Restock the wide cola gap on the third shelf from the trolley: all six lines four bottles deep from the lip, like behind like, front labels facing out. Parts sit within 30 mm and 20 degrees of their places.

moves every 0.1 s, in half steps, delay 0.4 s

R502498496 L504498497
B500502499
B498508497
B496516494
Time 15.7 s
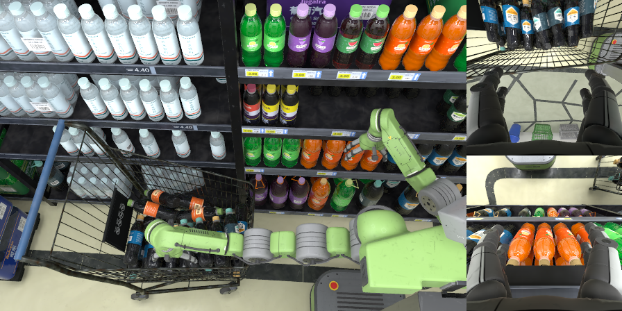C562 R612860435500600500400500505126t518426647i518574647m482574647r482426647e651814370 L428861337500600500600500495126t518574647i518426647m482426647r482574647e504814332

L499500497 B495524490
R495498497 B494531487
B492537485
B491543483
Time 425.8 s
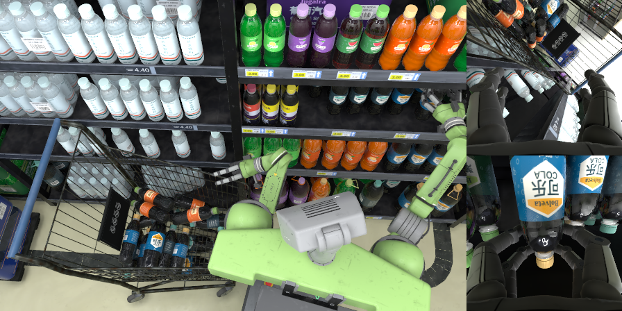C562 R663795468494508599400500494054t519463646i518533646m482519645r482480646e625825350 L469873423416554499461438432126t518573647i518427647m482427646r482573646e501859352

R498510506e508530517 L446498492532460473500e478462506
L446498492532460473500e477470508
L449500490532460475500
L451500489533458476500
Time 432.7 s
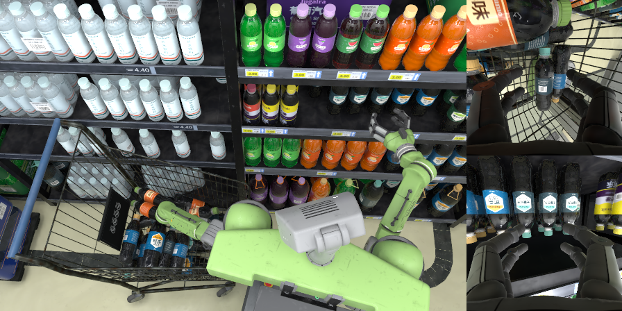C562 R612799439480523595402500479060t519462647i518538646m482537646r482462647e603841331 L442946387553585497585447495070t518543647i518457647m482457647r482543647e467857353

hold
hold
L501500496
L505506483
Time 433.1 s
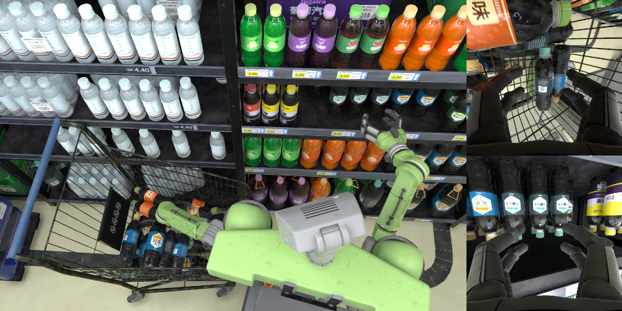C562 R607799439478525594402500478060t519462647i518538646m482537646r482462647e601840331 L442946388553585497585447495070t518543647i518457647m482457647r482543647e467857353

L511516468
L516526448
L520534435
L522536427
L522538427
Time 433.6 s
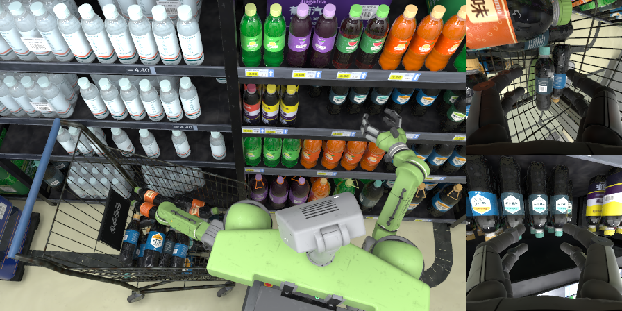C562 R607800439478525594403500477060t519462647i518538646m482537646r482462647e601840331 L443947386553585497585447495070t518543647i518457647m482457647r482543647e467857352

L523538432
L523540440
L524542459
L526542480
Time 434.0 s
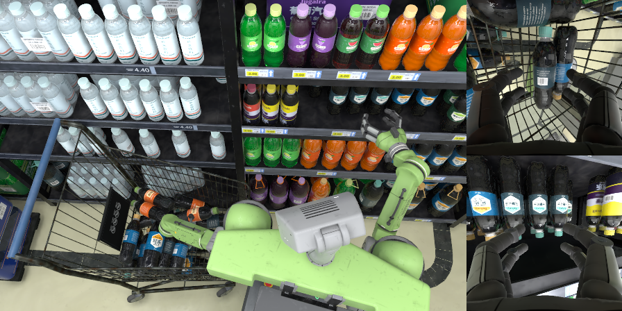C562 R607800439478525594403500477060t519462647i518538646m482537646r482462647e601840331 L447955372553585498585447495070t518543647i518457647m482457647r482543647e473862344

L524536494
L521532498
L517526498
L515522498
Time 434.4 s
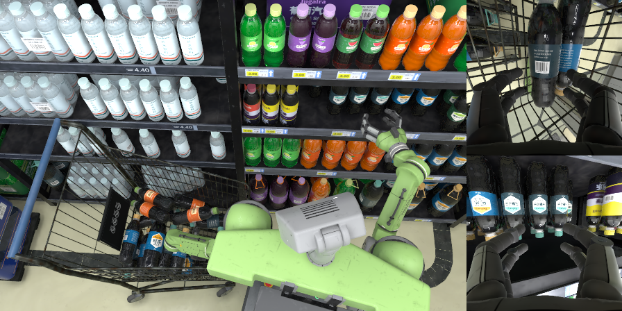C562 R607800439478525594403500477060t519462647i518538646m482537646r482462647e601840331 L452963362553585498584447495070t518543647i518457647m482457647r482543647e476865341

R501498496 L509512498
hold
hold
hold
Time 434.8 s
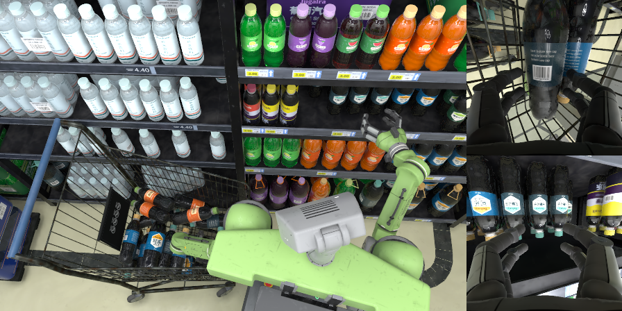C562 R607800439478525594403500477060t519462647i518538646m482537646r482462647e601840331 L456970361553585497584447495070t518543647i518457647m482457647r482543647e476866342

hold
hold
L507506498t500496500i500503500m500503500r500497500
L509510498t500491500i500509500m500509500r500491500
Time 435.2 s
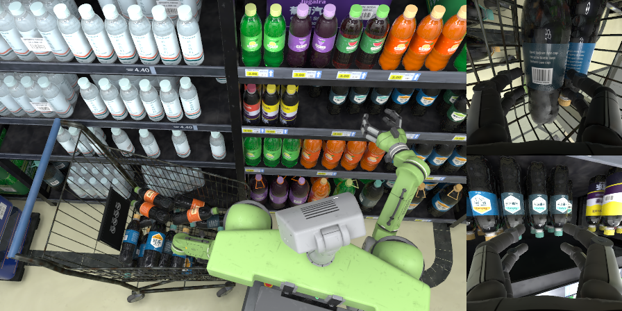C562 R607799439478525594403500477060t519462647i518538646m482537646r482462647e601840331 L456971361553585497584447495070t518544647i518457647m482457647r482543647e476866342

L509508496498498501500t500488500i500512500m500512500r500488500
L509508496t500488500i500512500m500512500r500497500
Lt500495500i500509499m500509499r500490499
L507506498499500502500t500480496i500529492m500529492r500469492
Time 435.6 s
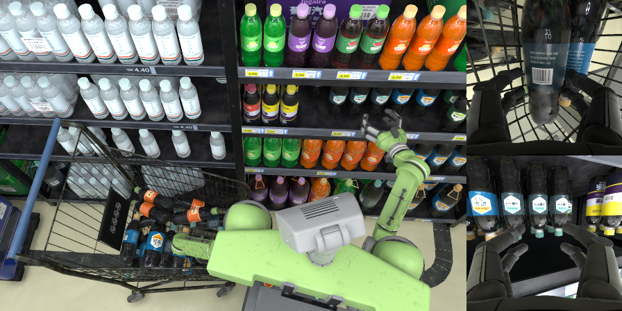C562 R607799439478525594403500477060t519462647i518538646m482537646r482462647e601840331 L456971361553585498584447495069t518544646i518459647m482458647r482541647e476866342

Lt500466489i500546481m500546481r500451481
L507502498t500461486i500550476m500551476r500447476
L503490497i500550477
L499474498t501463487
L492458500r500449477
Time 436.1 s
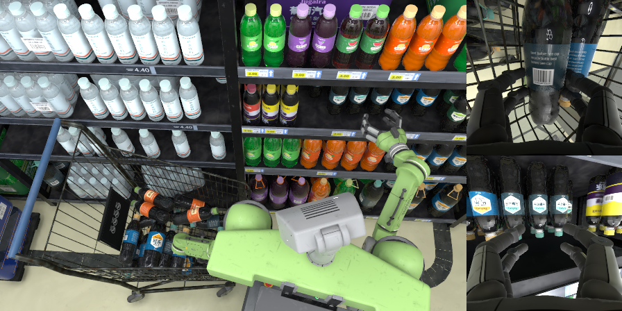C562 R607800439478525594403500477060t519462647i518538646m482537646r482462647e601840331 L456971361553585497585447496058t518539647i518464647m482464647r482539646e476866342

L485446500
L479428501e517488490
L477414500e519488491
L473408499
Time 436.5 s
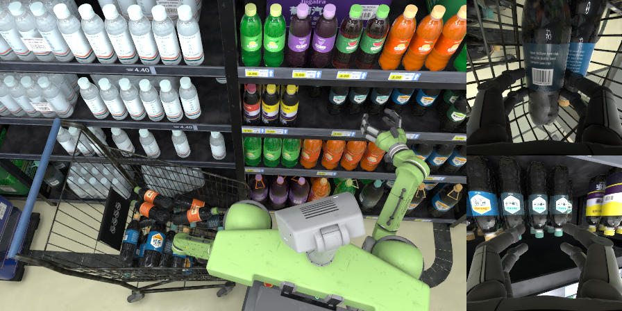C562 R607800439478525594403500477060t519462647i518538646m482537646r482462647e601840331 L457970361553585497585447496056t518537646i518464646m482464646r482536646e478866341

L475414499
L482430499
L487450501
L494474498
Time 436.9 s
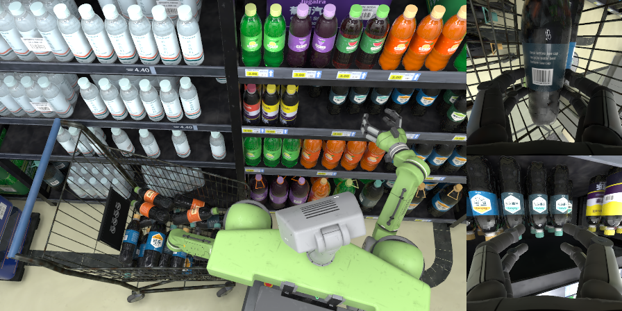C562 R607799439478525594403500477060t519462647i518538646m482537646r482462647e601840331 L453956362552585497585448496056t519536646i518464646m482464646r482537646e482864339

hold
hold
hold
R488488492499494502500t500497500i500503500m500504500r500497500 L487482509498496506500
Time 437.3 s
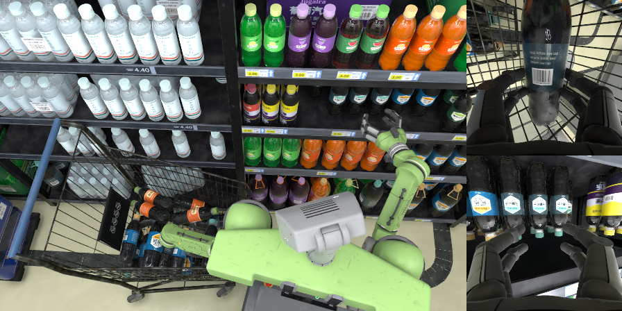C562 R607800439478525594403500477060t519462647i518538646m482537646r482462647e601840331 L449942362552585497585448496056t519536646i518464646m482464646r482537646e483859339

R470474488499488504500t500492500i500508500m500509500r500492500 L474466520496492514500
R449458480498480506500t500487500i500513500m500514500r500487500e506484522 L458446532494486521500
R435446474498474506500t500484500i500516500m500517500r500484500e508480531 L450434540493482527500e501486502
R424434467498468508500t500487500i500514500m500514500r500486500e508476539 L438416552491478535500e504482507
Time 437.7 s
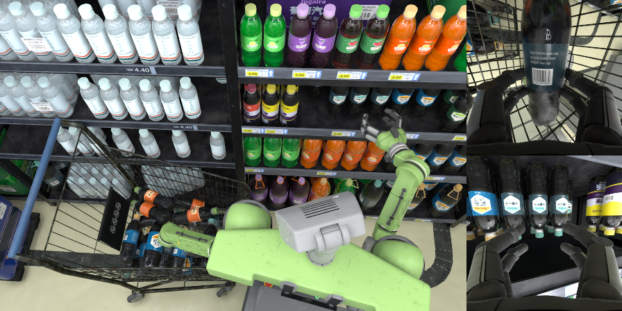C562 R607799439478525594403500477060t519462647i518538646m482537646r482462647e601839331 L448941362552585497585448497056t519536646i518464646m482464646r482537646e483859339

R413428462498466508500 L439406556490474539500
R409424461500466508500e502468544 L443398557491470541500
R410426459501466511500e502470546 L448396554491470541500e503484503
R410426457501466511500e496466545 L452392555490470543500
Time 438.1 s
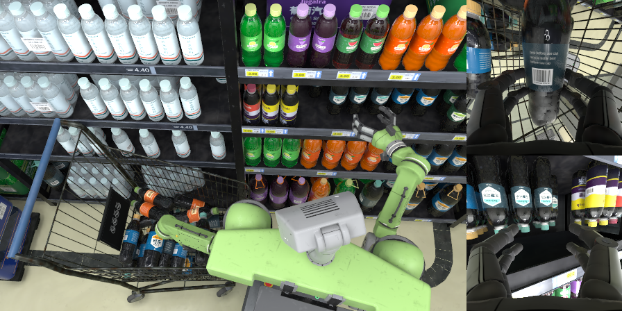C562 R597792436465525590406496465085t519449647i518550647m482550646r482450647e602837334 L440932368540592497591460506056t519536646i518464646m482464646r482537646e483856339

R411426455500468508500 L457394552490470545500
R410426451498472506500e484460545 L462396548491470547500
R411428447498472506500 L471400540491470549500
R413428445499474504500e477454546 L476400535490470551500
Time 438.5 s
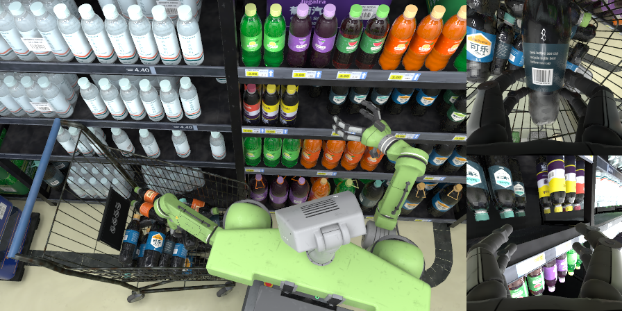C562 R577777428443522579418490444101t519441647i518559647m482558646r482441647e602830343 L427912380512599495595490528056t519537646i518464646m482465646r482537646e484852342

R416426442499474504500 L481400530492472552500
R419428441498474506500e468450541 L489402524492476552500
R419428439496472505500 L497400520494478552500
R419428439496472505500 L504398516495478555500
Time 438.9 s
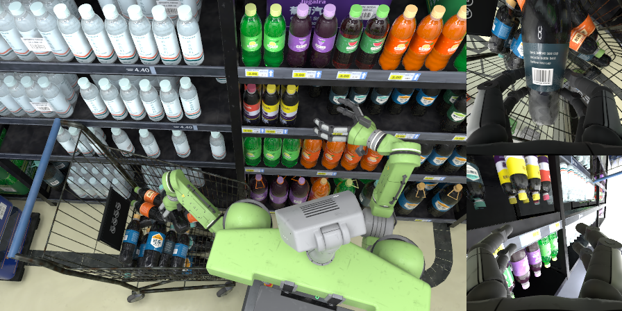C562 R555760417425520564434486427101t519441647i518559647m482559646r482441647e598819354 L417888391476596484582528549056t519537646i518465646m482465646r482537646e484846347

R419428439496472505500 L509398511495478555500
R419428439494474507500 L517400505495480555500
R419430439493474504500 L523398498495482555500
R427436441495476503500 L529394493495482557500
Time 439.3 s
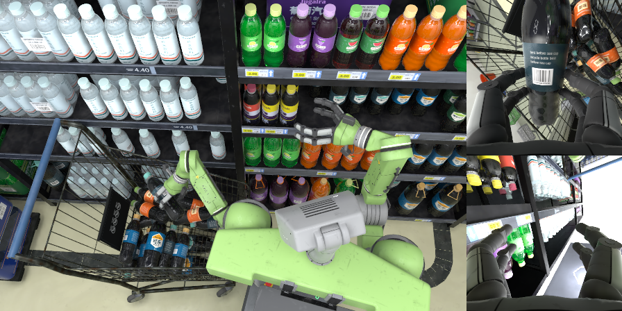C562 R537745405414519548449482416101t519441647i518559647m482559646r482441647e590807360 L414868396446580473555558560056t519537646i518465646m482465646r482537646e486844352

R438444448495480503500 L532394488493482556500
R457458461497486503500 L540394484493480556500
R472472472498492501500 L545394481493480556500
R488486482499496502500 L549392478491478556500
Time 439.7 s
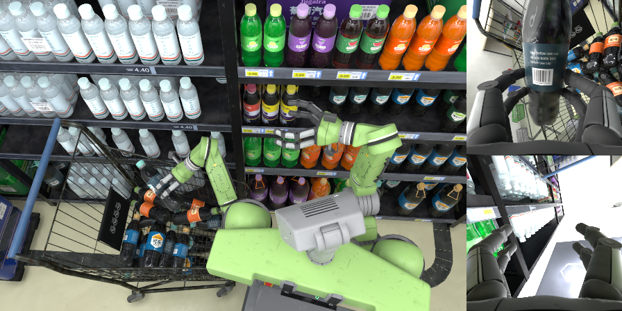C562 R521732394407518532464477409101t519441647i518559647m482559646r482441647e582797362 L416849398427557463525574563056t519537646i518465646m482465646r482537646e488844355

R498494491 L554394475489476555500
R501498496 L559396475490474553500
L561398475490472551500
L563400474489468549500
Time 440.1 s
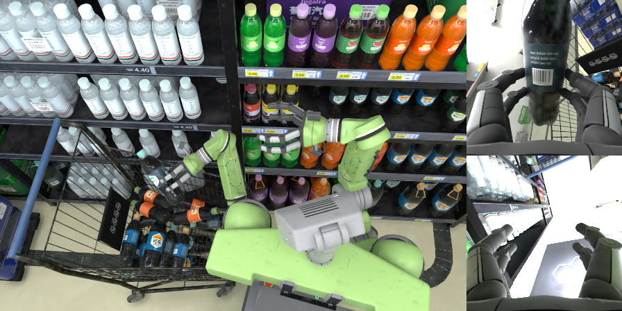C562 R510723385404518521475474407101t519441647i518559646m482559646r482441647e574787361 L425824394416518448480578559056t519537646i518465646m482465646r482537646e491843358

L567404475489466549500
L572408478491462547500
L574410481492460545500
L575414483492458544500
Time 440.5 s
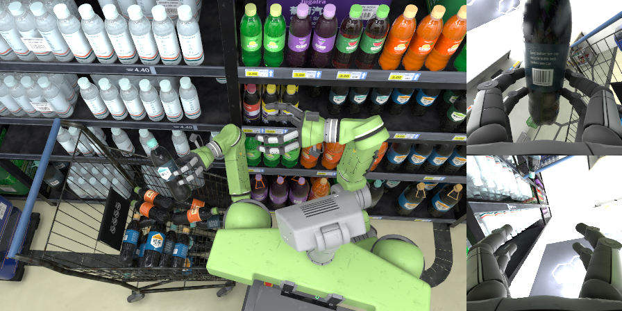C562 R509722385404518520475474407101t519441647i518559646m482559646r482441647e573787361 L435804390425488435447569549056t519537646i518465646m482465646r482537646e492842361

L575418483495458540500
L575422483498454539500
R504498495 L573426485498454537500t499464487i501550477m501550477r501449478
L573432485501452535500i501550477m501550477r501449478
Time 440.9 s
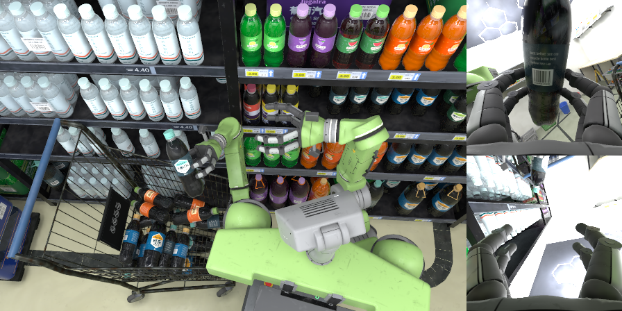C562 R509722385404518520475474407101t519441647i518559647m482559646r482441647e573787361 L451784386453462420417549526056t519537646i518465646m482465646r482537646e491839366

L572436486501452534500t500464487i501550477m501550477r501449478
L572438486504450532500i501550477m501551476r501449477
L570442488504450530500i501550477m501551476r501449477
L562452492503452526500i501550477m501551476r501449477
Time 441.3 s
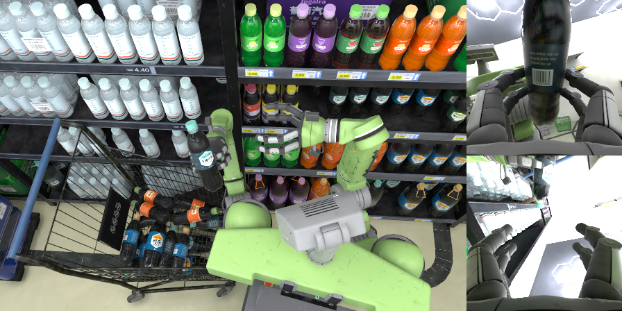C562 R509722385404517520475474407101t519441647i518559646m482559646r482441647e573787361 L470766383498452412402520492056t518537646i518465646m482464646r482537646e487829371

L553462494505458520500i501550476m501551476r501449477
L541472495505468514500i501550476m501551476r501449477
L526480495502478509500i501550477m501551477r501449478
L514488495501488504500i501550477m501551476r501449477
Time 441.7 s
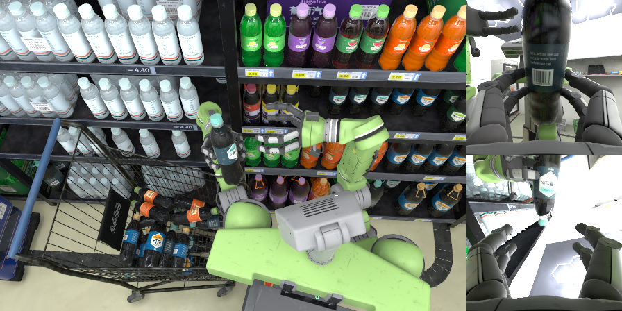C562 R509722385404517520476474407101t519441647i518559647m482559646r482441647e573787361 L486755382539459417409499458056t518537646i518465646m482464646r482537646e483820371

L505492495i501550477m501551476r501449477
L504494495500498500500i501550476m501551476r501449477
Li501550477m501551477r501449478
Li501550477m501551476r501449477
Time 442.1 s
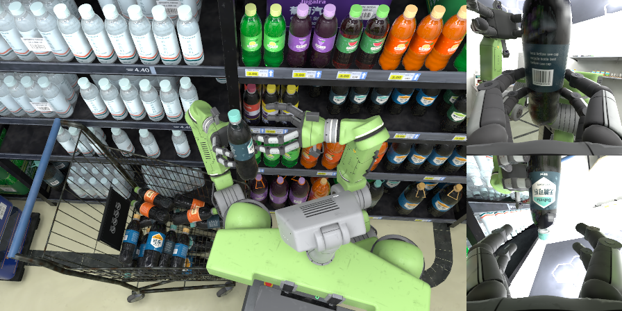C562 R509722385404517520475474407101t519441647i518559647m482559646r482441647e573787361 L493751382558466426420492441056t518537646i518465646m482464646r482537646e481818371

Li501550477m501551476r501449477
Li501550476m501551476r501449477e483542539
Li501550477m501551477r501449478e483542539
Li501550477m501551476r501449477
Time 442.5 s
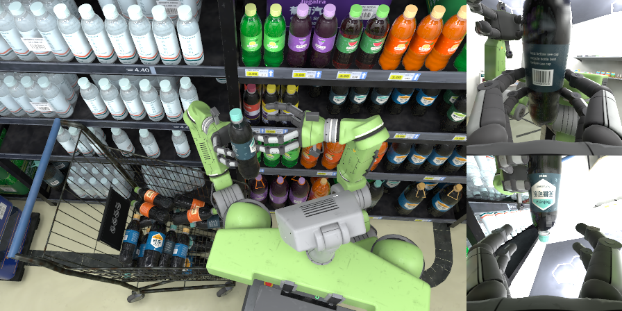C562 R509722385404518520475474407101t519441647i518559646m482559646r482441647e573787361 L494750382560466428421492439056t518537646i518465646m482464646r482537646e480817371

L504498495i501550477m501551476r501449477
Li501550476m501551476r501449477
Li501550477m501551476r501449478
Li501550477m501551476r501449478
Li501550477m501551476r501449477
R488502499499502498500t500506500i500494500m500494500r500505500 Li501550477m501551476r501449477
R460506502499506496500t500512500i500488500m500488500r500511500 Li501550477m501551476r501449478
R439508504500508494500t500511500i500488500m500487500r500511500
R432508506499508496500t500507500i500488500m500487500r500511500
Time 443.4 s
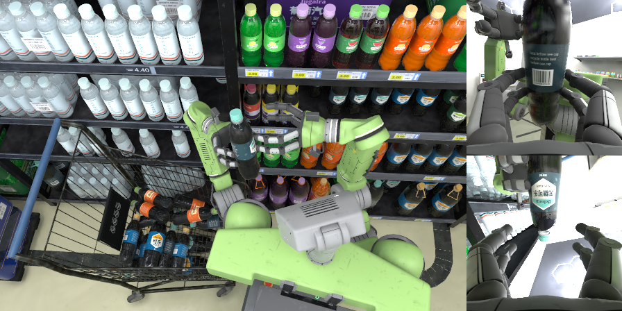C562 R509722385404518520475474407101t519441647i518559646m482559646r482441647e573787361 L494750382560466428421492439056t518537646i518465646m482464646r482537646e481818370

R440510508499506498500t500504500i500488500m500488500r500512500
R452510508t500503500i500488500m500488500r500512500
R470506504t500506500i500488500m500488500r500512500
R489502501500500500500t500508500i500492500m500488500r500512500
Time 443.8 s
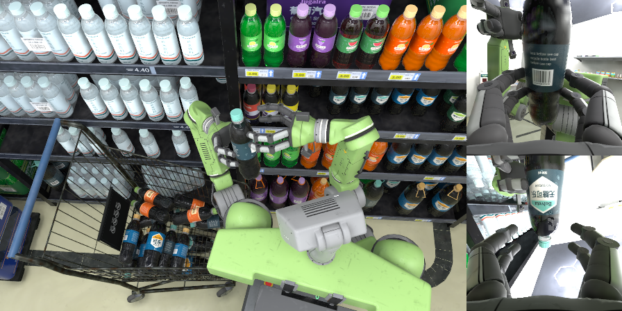C562 R502724386405520523472474408081t519452647i518549646m482548646r482450647e567787360 L494750382560466428421492439056t518537646i518465646m482464646r482537646e480818370

Rt500510500i500502500m500488500r500512500
Rt500512500m500488500r500512500
Rt500499500m500488500r500513500
Rt500496499m500492500r500513500
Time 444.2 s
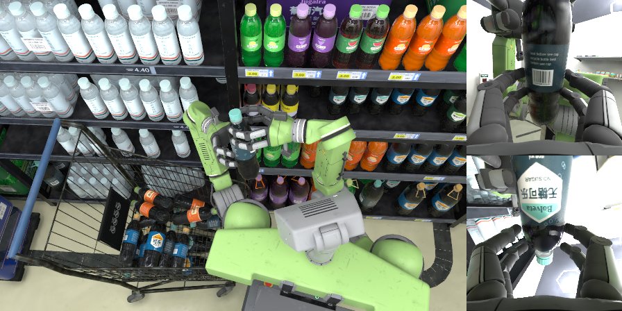C562 R491726389406522526469474409063t519457647i518536647m482534646r482464647e559787358 L494750382560466428421492439056t518537646i518464646m482464646r482537646e481818370

Rt500510498i500489499m500491497r500508497
Rt500527493i500469491m500473486r500526486
Rt500537487i500453481m500458473r500541473 L504496495
Rt500539484i500449477m500455470r500543471
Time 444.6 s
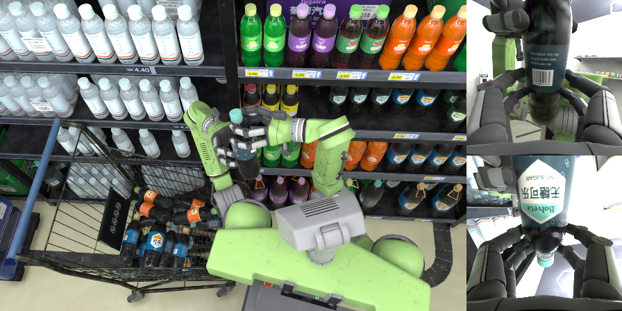C562 R491726389406522526469474409058t519464648i518538647m482522647r482478647e559787358 L494750382560466428421492439056t518536646i518465646m482464646r482537646e481818370

Ri500450477r500541473
Rt500537485m500457472r500540474
Rr500539475
R501496496
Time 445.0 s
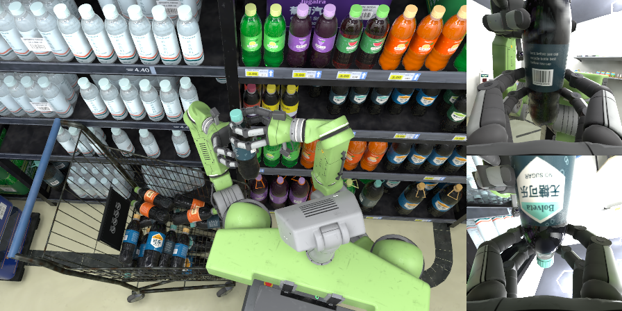C562 R491726389406522525469474408052t519467646i518535646m482518645r482483645e559787358 L494750382560466428421492439056t518536646i518465646m482465646r482536646e481818370

R503494497
R503492497
R503490497
hold
hold
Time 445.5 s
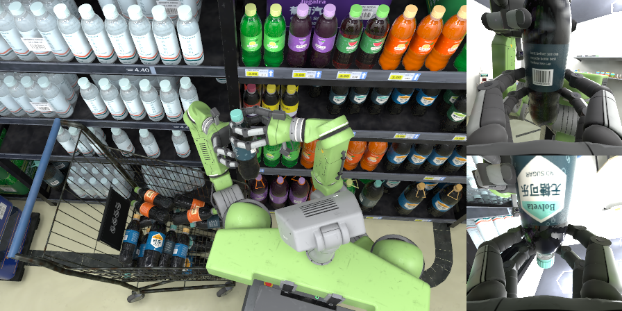C562 R490726389406523525469474408051t519468646i518535646m482518645r482484645e559786359 L494750382560466427421491439055t518536646i518465646m482465646r482536646e480818370

hold
R503498497500500500500
Li501550477m501550477r501449478
Li501550477m501550477r501449478
Rt499536485i500449476m500458473r500538476 Li501550477m501550477r501449478
Rt499533487i500453480m500461477r500535480 Li501550477m501550477r501449478
Rt500516496i500477495m500481492r500517493 Li501550477m501550477r501449478
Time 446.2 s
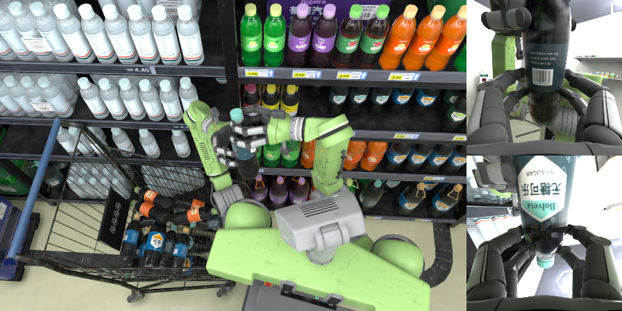C562 R490725389406523525469474408051t519468646i518535646m482517645r482484645e559786359 L494750382560466428421491439055t518536646i518465646m482465646r482536646e480817371

Rt501500500i500500501m500499500r500501500 Li501550477m501550477r501449478
Rt500499500i500501500m500501500r500499500 Li501550477m501550477r501449478
Rt500499500i500501500r500499500 Li501550477m501550477r501449478
Rt500499500i500501500m500501500r500499500 Li501550477m501551477r501449478
Rt500497500i500503500m500503500r500497500 Li501550477m501551477r501449478
R502500494t499493500i500506500m500513500r500487501 Li501550477m501551477r501449478
Ri500505500m500516501r500482501 Li501550477m501551477r501449478
Rt499498501i500501500m500513501r500485501 Li501550477m501551477r501449478
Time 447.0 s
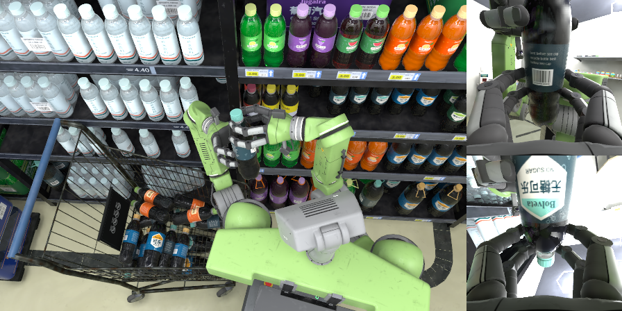C562 R490725389406523525469474408056t520466646i518538646m482520646r482483645e559786359 L494750382560466428421492439056t518536646i518464646m482464646r482536646e481818370

Rt500502500i500498500r500491500 Li501550477m501551477r501449478
Rt500504500i500496500m500503500r500496500 Li501550477m501551477r501449478
Ri500496500m500502500 Li501550477m501551477r501449478
R506498493i500497500 Li501550477m501551477r501449478
